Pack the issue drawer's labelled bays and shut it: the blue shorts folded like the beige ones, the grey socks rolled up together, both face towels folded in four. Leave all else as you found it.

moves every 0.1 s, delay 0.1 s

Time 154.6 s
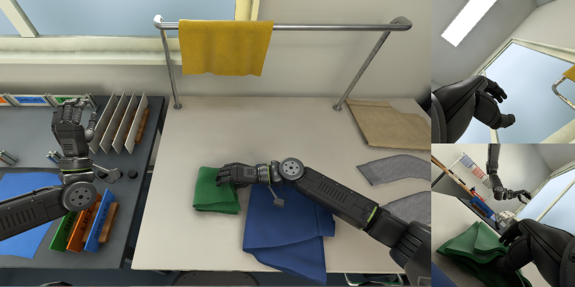C553 R507640316443582505418443508031t513517604i518561605m503561605r489561602l477563591e600600262 L422579338500496600501600504032t513483605i517438605m504439605r490438602l477436592e375571248 E500553

R513500493499501485500
R515500492499501487500
R516499492498501489500
R518499493499501492500
R520498494499501494500
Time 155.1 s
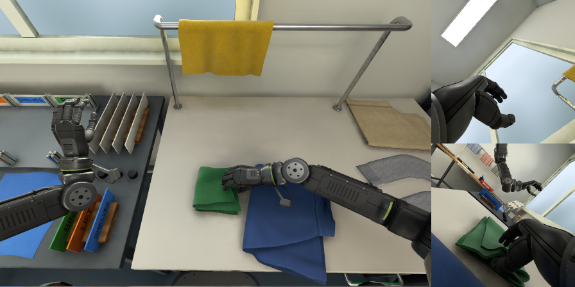C553 R513640313460591504409460510030t513518604i517560606m503561605r489561602l477563591e606592265 L422579338500496600501600504032t513483605i517438605m504439605r490438602l477436592e375571248 E500553

R521497495499502495500e514485496
R521497497499502496500
R519495498500503497500
R516489500500504500500
R514481503501506502500
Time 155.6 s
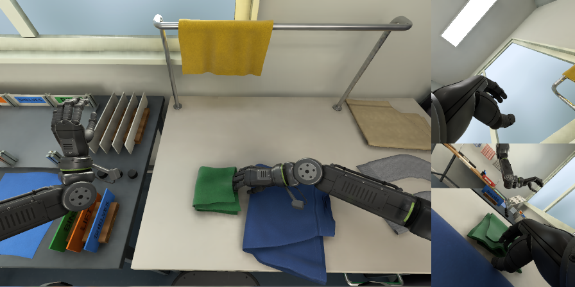C553 R522639312466594505407466513030t513518604i517560606m503561605r489561602l477563591e612586263 L422579338500496600501600504032t513483605i517438605m504439605r490438602l477436592e375571247 E500553

R512471505501508504500
R511464506501510506500
R507471504501508505500
hold
R501494500
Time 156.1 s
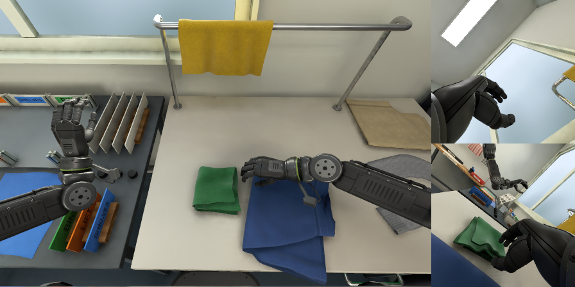C553 R526628315461592510411460523030t513518604i517560606m503561605r489561602l477563591e617580259 L422579338500496600500600504032t513483605i517438605m504439605r490438602l477436592e375571248 E500553

hold
hold
hold
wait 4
R502494504502505505500t500494500i500506500m500506500r500506500l500505500 L507501504501502500500t500506500i500494500m500494500r500494500l500494500
R505488509504509509500t500489500i500512500m500511500r500511500l500511500 L514502508501504500500t500511500i500489500m500488500r500489500l500489500e507517504
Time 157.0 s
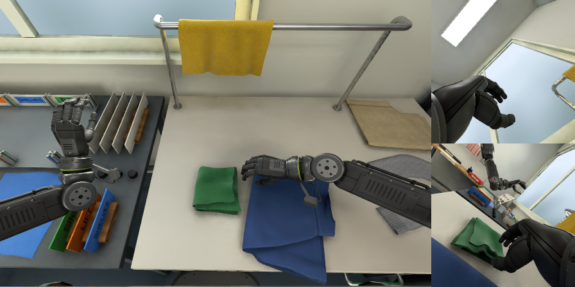C553 R526627315461591511412459524030t513518604i517560606m503561605r489561602l477563592e618579258 L422579338500496600500600504032t512483605i517438605m504438605r490438602l477436592e375571248 E500553

R507484513506512512500t500484500i500516500m500516500r500515500l500512500 L520503511502505500500t500516500i500484500m500484500r500486501l500488499e511526504
R509483514506513512500t500483500i500516500m500517500r500516500l500513497 L521504511502505500500t500518500i500483500m500483500r500486500l500489497e513528504
R509483515507513512500t500486500i500513500m500514500r500514499l500510496 L521504512502505500500t500514500i500488500m500487500r500487500l500491496
R508483515507513512500t500491499i500508499l500507497 L520503512502505500500i500493500l500493497
R507483516508513513500m500504500 L520503512502505500500r500495500l500495498
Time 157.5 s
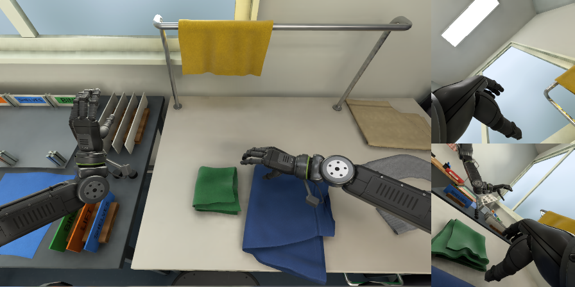C553 R529620321450583525424444534076t512495605i518584606m503583605r489583602l477580590e619580253 L430581343507494600501600506077t512506605i517416605m504416605r490417602l477419589e379580250 E500553

R507483516508513513500t500499500r500502500l499504498 L520503512502504500500
R508484516508513512500t500499500l500502499 L521503512502504500500
R508485516508512512500 L520504513502504500500
R508485516508512512500 L520503513502504500500
R508485517508512512500 L520503513502504500500
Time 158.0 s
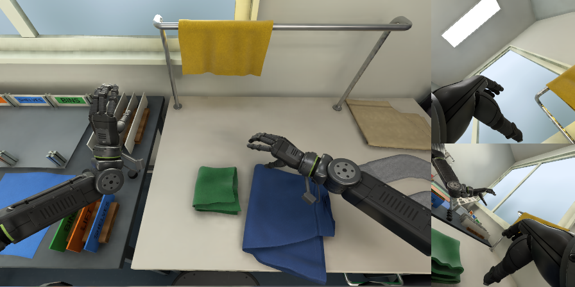C553 R531613329442569543442428538078t512493604i517582606m503586605r489586602l477585588e616588245 L439582349513491599502600509080t512507604i517414605m504415605r490414602l477416588e384587255 E500553

R507486517508512511500 L520503513502503500500
R507486518509512511500 L520503513502502500500
R507487518509511511500 L519503513502502500500
R507487518509511511500e465533491 L519503513502501500500
R506488518509511511500e462532493 L519503512503501500500
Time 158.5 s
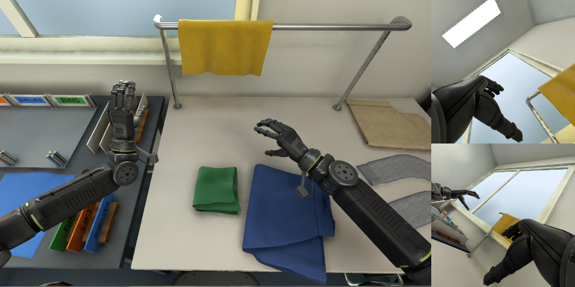C553 R534607337440553560461415537078t512493604i517582606m503586605r489586602l477585587e605602238 L447584355517487598502599512080t512507604i517414605m504415605r490414602l477416588e391593261 E500553

R505487518510511511500e456532495 L519503512
R504487518512512511500e448532497 L519503511503500499500
R503487518514512510500 L518502511503500499500
R501488519516513510500 L519503510503500499500
R500488520517514509500 L519503510503500500500
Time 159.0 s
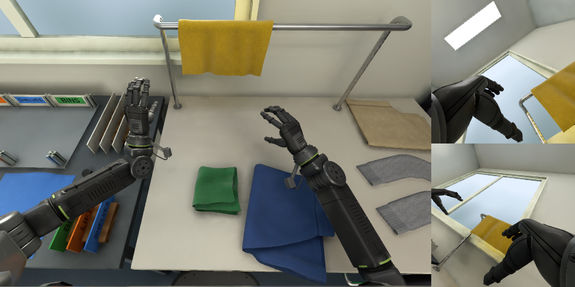C553 R537601345445533576480406527078t512493604i517582606m503586605r489586602l477585587e587615236 L455585360517483597503599517080t512507604i517414605m504415605r490414602l477416588e399598267 E500553

R498488520517515509500 L519503509503499500500
R497488521518515509500 L518503509503499500500
R496489522518515508500 L518503509503499499500
R495489523518515508500e440500528 L518502510504500499500
R495490524517514507500e453495531 L518503511
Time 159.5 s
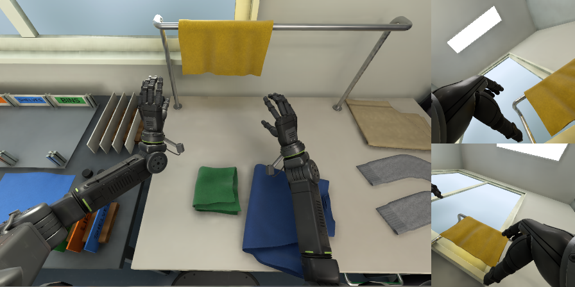C553 R537596355459506591496400504078t512493604i517582606m503586605r489586602l477585587e556623241 L463586364516478596504598521080t512507604i517414605m504415605r490414602l477416588e408601272 E500553

R495490525516514506500e464492534 L519502512503500500500
R495490526515513506500e472489536 L519502513503500500500
R495490528514512505500e480488538 L518501514
R495491529512510505500e488486540 L516501516502499500500e527503513
R496492530509508504500e495485541 L516501519e528502514
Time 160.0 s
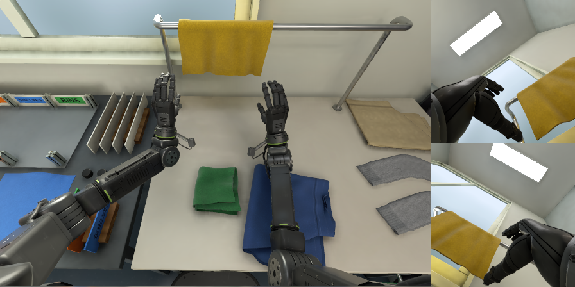C553 R535591366477481596503402481078t512493604i517582606m503586605r489586602l477585587e541620255 L470587370516474595504597526080t512507604i517414605m504415605r490414602l477416588e417602278 E500553

R497493532507506503500e502484540 L515500521501499500500
R497494533e507482541 L515500524
R498495537502502500500e510479544 L512500530
R498496540501501500500e509473547 L510499536500500500500
R498497542500501500500e507465551 L507498542
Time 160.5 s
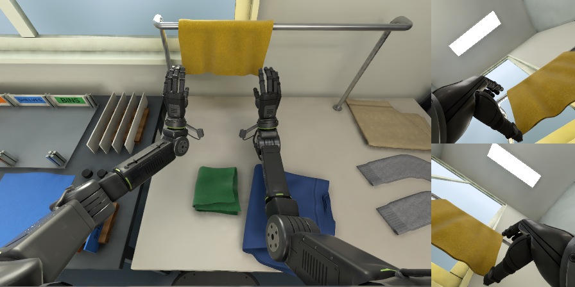C553 R533589381484472595505404473078t512493604i517582606m503586605r489586602l477585587e541613272 L476588381515472595504596527080t512507604i517414605m504415605r490414602l477416588e429602285 E500553

R498497543 L506497545
R499497533 L504496536
R499497519 L502496520
hold
hold
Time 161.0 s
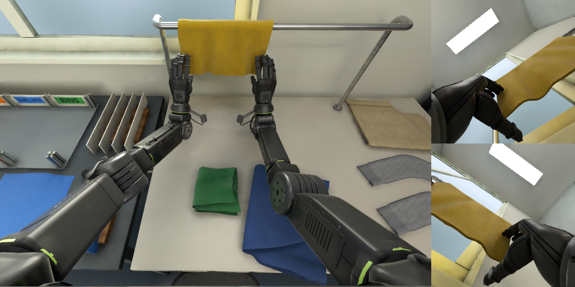C553 R533588394485472595505404472078t512493604i517582606m503586605r489586602l477585587e544598290 L478587395515472595504596528080t512507604i517414605m504414605r490414602l477416588e447591296 E500553

L499498498
hold
L500499499
hold
hold
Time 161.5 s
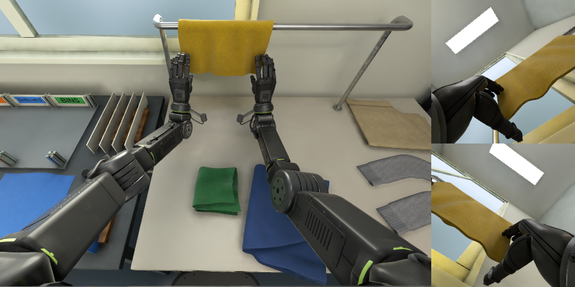C553 R533588395485472595504404473078t512493604i517582606m503586605r489586602l477585587e544597291 L478587396515472595504596527080t512507604i517414605m504414605r490414602l477416588e449591297 E500553

hold
hold
hold
L500498497
R500498497 L500498496
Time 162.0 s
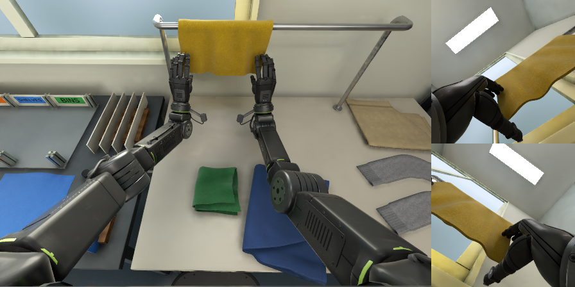C553 R533588395485473595504404473078t512493604i517582606m503586605r489586602l477585587e544597291 L478587396515472595504596527080t512507604i517414605m504414605r490414602l477416588e449590297 E500553

hold
hold
hold
R500497498
R500493498 L499493497
R500487497 L499487496
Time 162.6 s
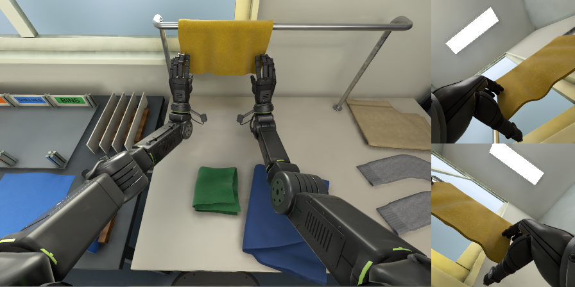C553 R533588395485473595504404473078t512493604i517582606m503586605r489586602l477585587e544598291 L478587395515473595504596527080t512507604i517414605m504414605r490414602l477416588e448591297 E500553

R500484496 L499483496
R500482496 L500481495
R500481496 L500482495
R500482497 L500482495
R500487497 L500487496
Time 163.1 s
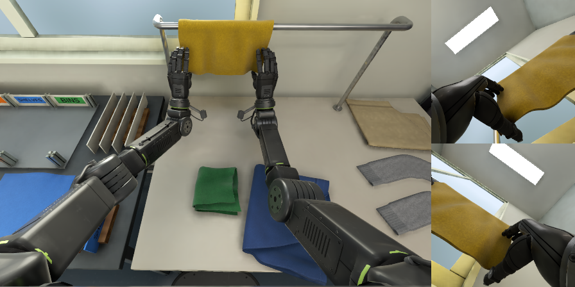C553 R533582394485473595504404473078t512493604i517582606m503586605r489586602l477585587e543601288 L478581394515473595504596527080t512507604i517414605m504414605r490414602l477416588e441593296 E500553

hold
R501497498
hold
hold
hold
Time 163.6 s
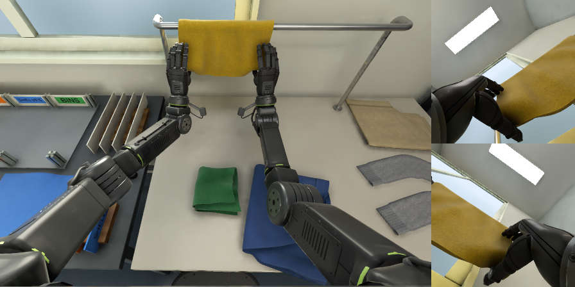C553 R533579394485473595504404473078t512493604i517582606m503586605r489586602l477585587e542602286 L478578394515473595504596527080t512507604i517414605m504414605r490414602l477416588e439593295 E500553

hold
R500499498
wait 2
R500501499t500505500i500502499m500496500r500496500l500497501 L500501499t500495500i500502500m500504500r500503500l500504502
R500503499t500506500i500501499m500495500r500494500l500496502 L500503499t500494500i500503500m500505500r500504500
R500505499t500506500i500501499m500495500l500498501 L500504499i500503500r500504500l500504502
R500505499499500500500t500505500m500495500r500494500l500499501 L500504499499500500500t500496500i500504500m500505500r500504500l500504502
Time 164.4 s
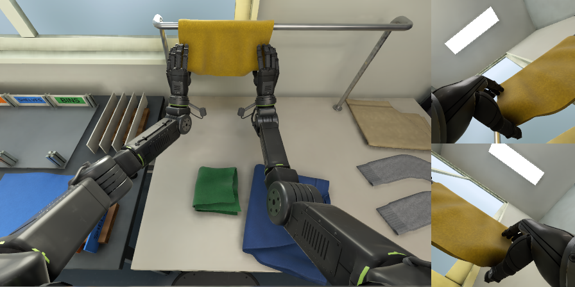C553 R533579394485472595504404473072t513497604i517580607m503583605r489583602l477582589e542602287 L478579394515473595504596527073t513503605i517417606m504418605r490416602l477419589e439593295 E500553

R500505499t500506500i500503498m500495500r500494500l500498501 L500504499t500495500i500504500m500505500r500504500l500504502
R500504499t500506500m500495500r500494500l500497501 L500504499t500494500i500504500m500505500r500504500l500504501
R500503499t500506500i501508498m500495500r500494500l500496502 L500503499t500495500i500503500m500505500r500504500l500505501
R500502499t500505500m500495500r500495500 L500503499t500495500i500503500m500505500r500504500l500504500
R500502499t500505500m500495500r500495500l500494501 L501502499t500495500i500503500m500505500r500504500l499502499
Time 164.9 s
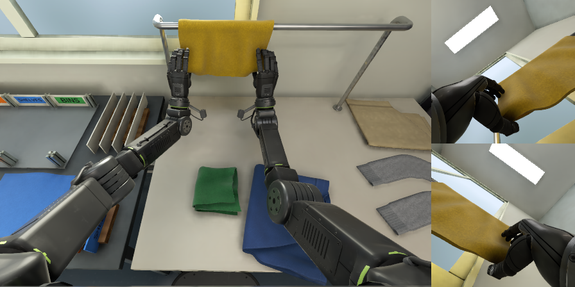C553 R533582394485473595504404474060t513505604i517581607m503575605r489574602l477579590e542601287 L478581394515473595504596526059t512495604i517423606m504425605r490422602l478428592e440593295 E500553

R500502499t500505500m500495500r500495500l500492501 L501502499t500495500i500503500m500505500r500504500
R500502499t500504500m500495500r500495500 L501502499t500496500i500503500m500505500r500505500
R500502499499500500500t500504500m500495500r500495500l500495500 L500503499499500500500t500496500i500503500m499505500r500505500l500502499
R500503499t500503500m500495500r500495500l500495500 L500503499t500496500i500504500m499505500r500505500l500505500
R500503499t500503500m500495500r500495500l500495500 L500502499t500496500m500505500r500505500l500506500
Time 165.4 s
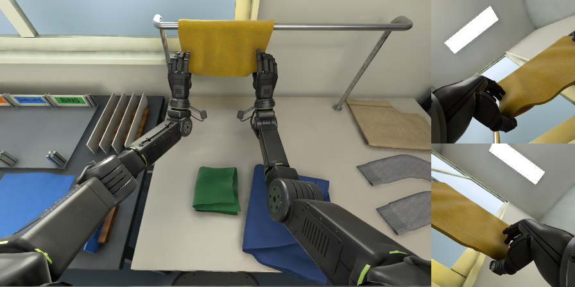C553 R532583395485474595504404474052t513512604i518587605m503567605r489566602l477569592e542601288 L478583395515474595504596526046t512489604i517427606m504433605r490429602l477431591e442593295 E500553

R500503499t500503500m500495500r500495500l500495500 L500502499t500496500i500504500m500505500r500505500l500506500
R500502499t500503500m500495500r500495500l500495500 L500502499t500496500i500504500m500505500r500505500l500506500
R500503499t500503500m500495500r500495500l500495500 L500503499t500496500i500504500m500505500r500505500l500506500
R500503499t500503500m500495500r500495500l500495500 L500503499t500496500i500505500m500505500r500505500l500505500
R500503499499500499500t500503500m500495500r500495500l500495500 L500502499t500496500i500505500m500505500r500505500l500505500
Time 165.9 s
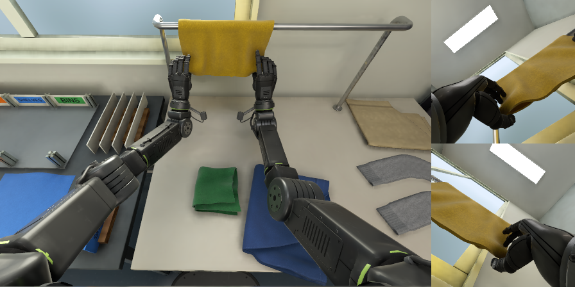C553 R532585395485474595504403475044t513516604i518587605m503559605r489558602l477561592e542600288 L478584395515474595504597525034t512483604i517433606m503441605r490437602l477440592e443593296 E500553

R500502499t500503500m500495500r500495500l500495500 L500502499499500500500t500496500i500506500m500506500r500505500l500505500
R500503499t500503500m500495500r500495500l500495500 L501502499t500496500i500506500m500506500r500505500l500505500
R500503499t500504500m500495500r500495500l500495500 L500503498t500496500i500506500m500506500r500506500l500505500
R500503499m500495500r500495500l500495500 L500503499t500495500i500506500m500506500r500506500l500505500
R500502499t500504500m500495500r500495500l500495500 L500503499i501506500m500506500r500506500l500505500
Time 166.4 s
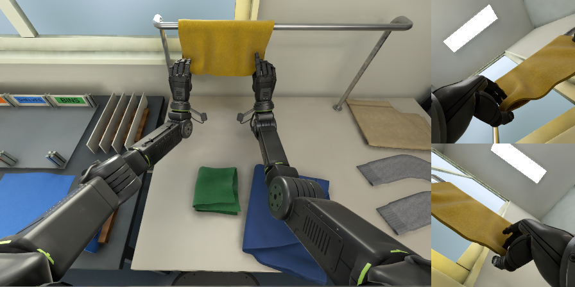C553 R532587395485475596504403475036t513521604i518587605m503552605r489550602l477553592e543600289 L478586395515475596504597525019t513477605i517442606m503449606r490445602l476448592e444593296 E500553

R500502499t500504500m500495500r500495500l500495500 L500502499t500495500i501507500m500506500r500506500l500505500
R500502499t500504500m500495500r500495500l500495500 L500502498t500495500i500507500m500506500r500506500l501505500
R500502499499500500500t500504500m500494500r500495500l501495500 L500503498499500500500t500495500i500507500m500506500r500506500l501505500
R500502499t500504500m500494500r500495500l501494500 Lt500495500i500507499m500506499r500506500l500505500
Rt500504500m500494499r500496500l500494500 L500501499t500494500i500507499r500506500l500504500
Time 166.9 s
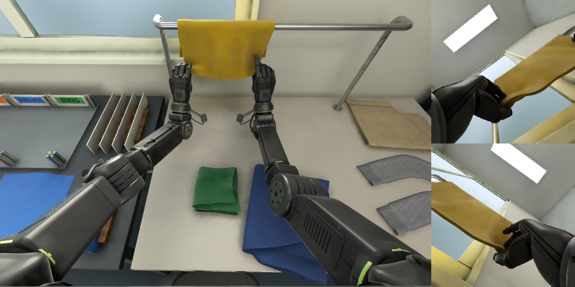C553 R532588395485475596504403476027t513526605i518587605m503544606r489543602l476545592e543599290 L478587395515475596504597525003t513471605i518452606m503458606r490455603l477456592e446593296 E500553

R500500498t500505500m500495499 Lt500493500i500507499r500505499
Rt499506500 L500499498t500497499
Rt499506499 Lt501489497m501505498
Rt500508499 Lt502476491i498511495m501508496r500501500
Rt500509499 L500499498t504465483i497517492m502510494
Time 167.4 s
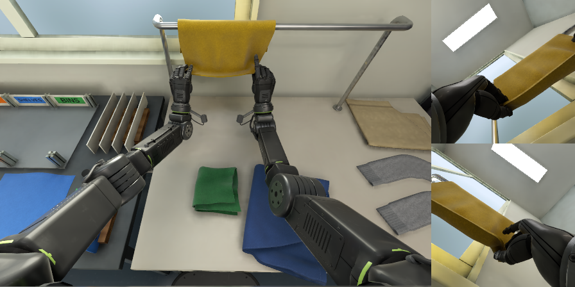C553 R532589396485476596504403476022t513529606i518587605m503541607r489539602l476539592e543599290 L478588395515476596504597524000t512471606i519457606m503460606r490461602l477460592e446593296 E500553

R500499498t500510497i499497501m501495498r500514500l499509501 Lt505461480i497519491m502511494
Rt502522490i499489502m501491495r500517500l500518500
Rt503532483i499482503m502487493 Lt505463480
Rt503530483i500483502
Rt500518489
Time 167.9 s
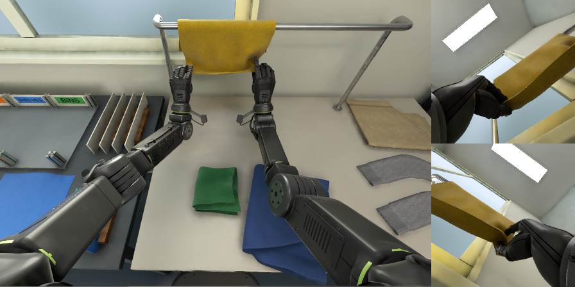C553 R532589396485476596504403476000t516546600i517576607m502539606r489554602l476554592e543599290 L478588395515476596504597524000t512469606i519457606m503460606r490462602l477460592e446593296 E500553

Rt499508495
hold
hold
hold
hold
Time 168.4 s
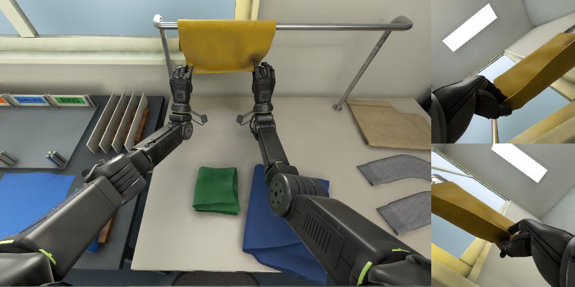C553 R532589396485476596504403476000t518555596i518570608m503536604r489556602l476557592e543599290 L478588395515476596504597524000t512469606i519457606m503460606r490462602l477460592e446593296 E500553

hold
hold
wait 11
R501497490496498499500e503518483 L499493489496502501500
R502494481493497499500e504532465 L498486478492503501500
R501491472490495498500 L497480469490504502500e438520472
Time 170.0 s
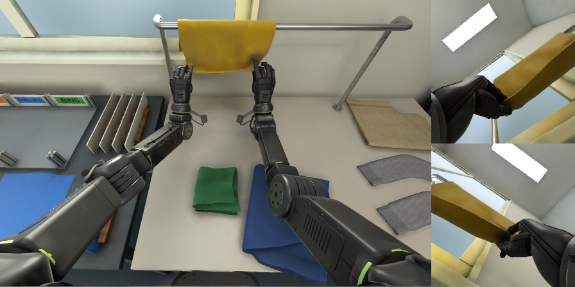C553 R532589395484477596503403477000t518555596i518570608m503536604r489556602l476557592e543600288 L478588395515477596504597523000t512469606i519457606m503460606r490462602l477460592e444593295 E500553

R500489469489495498500 L498477465489505503500e445515471
R501489469488495498500 L499478466489506503500e454510473
R502489471488496498500t498508494 L500479469488506503500e463508474
R502488472488496498500 L500479471488505503500e470507476
R502486473488496497500e519513472 L499478472488504504500
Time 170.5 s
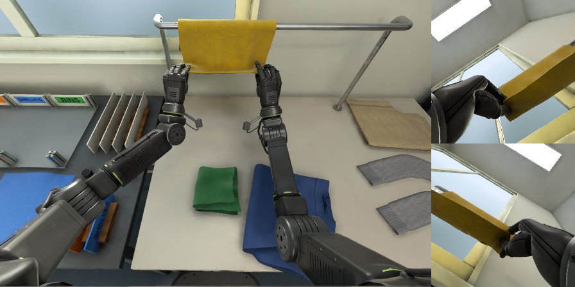C553 R533586385478494597501400494000t518554596i518570608m503536604r489556602l476557592e548614270 L478580384521494598502600506000t512469606i519458606m503460606r490462602l477460592e422600284 E500553

R502484473489496497500e523510476 L499478473489504504500
R503483474489497497500e530507480 L499478474489504503500
R502482475488497497500e540503485 L500478476489504503500
R503480476488497497500 L500478477489504503500
R503478476488497497500 L500478478489503504500
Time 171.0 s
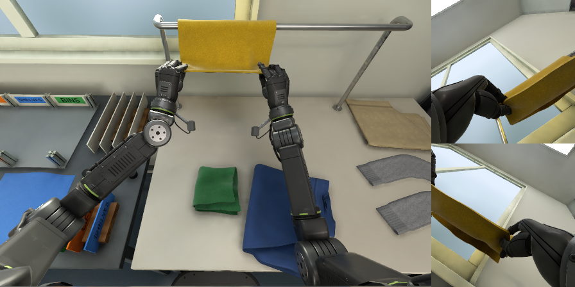C553 R533580374473512596496401512000t518554596i518570608m503535604r489556602l476557592e559619260 L477573373526512596497599488000t512469606i519458606m503460606r490462602l477460592e414603275 E500553

R502477476488497496500 L500478478488503504500
R502476477488498496500e574469509 L500479480488503504500
R502477478488498496500e570462512 L500480482488503504500
R502484484e550468510 L500487488491502503500
Re528480506
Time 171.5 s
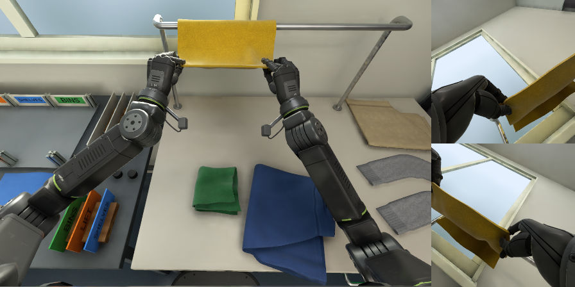C553 R534571365471530591491405529000t519554596i518569608m503535603r489556602l476557592e586610261 L477564365529529591491596472000t512469606i519458606m503460606r490462602l477460592e403595276 E500553

R501497496498499499500 L499497497498500501500
R501498499
hold
hold
hold
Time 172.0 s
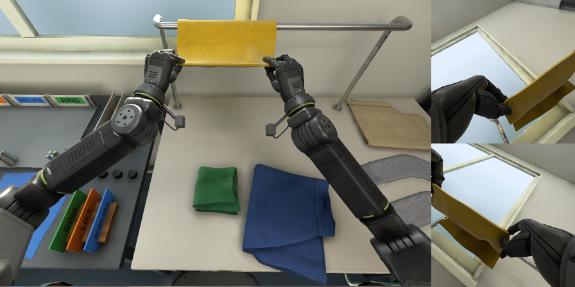C553 R534570363471534589489406533000t519554596i518569608m504535603r489556602l476557592e594605262 L477563363529534589490594468000t512469606i519458606m503460606r490462602l477460592e401591277 E500553

B496500500
B485500500
B470500501
B456500501
B447500501
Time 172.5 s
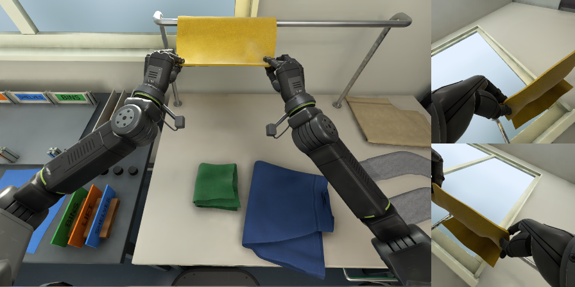C554 R534570362471535589489406533000t519554596i518569608m504535603r489556602l476557592e594604260 L477564362529534589490594467000t512469606i519458606m503460606r490462602l477460592e401591274 E500553

B445500501
B449499502
B458499501
B471500501
B487500500
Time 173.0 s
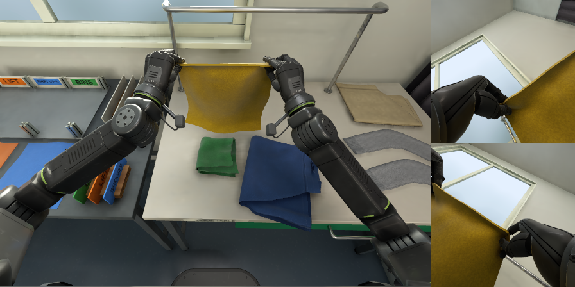C553 R534569363471534589489406532000t519554596i518569608m504534603r489556602l476557592e594605264 L477563364529534590490594468000t512469606i519458606m503460606r490462602l477460592e401592279 E500553

hold
hold
hold
hold
hold
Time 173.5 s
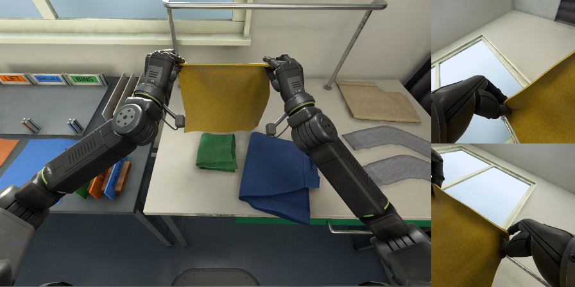C553 R534570363471535589489406533000t519554596i518569608m504534603r489556602l476557592e594605262 L477564363529534589490594467000t512469606i519458606m503460606r490462602l477460592e401591276 E500553

hold
hold
hold
hold
hold
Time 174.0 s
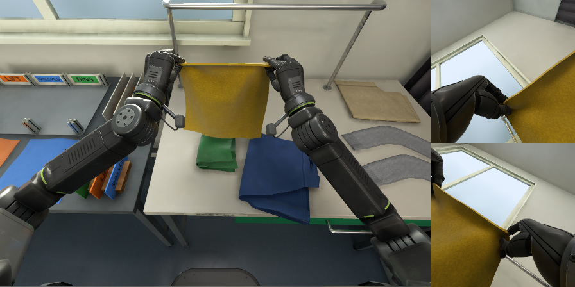C553 R534570363471534589489406533000t519554596i518569608m504534603r489556602l476557592e594605262 L477563363529534589490594468000t512469606i519458606m503460606r490462602l477460592e401591277 E500553

hold
hold
hold
hold
hold
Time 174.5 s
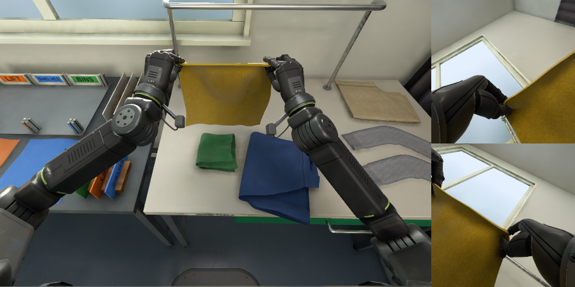C553 R534569363471534589489406533000t519554596i518569608m504534603r489556602l476557592e594605262 L477563363529534589490594468000t512469606i519458606m503460606r490462602l477460592e401591277 E500553

hold
hold
hold
hold
hold
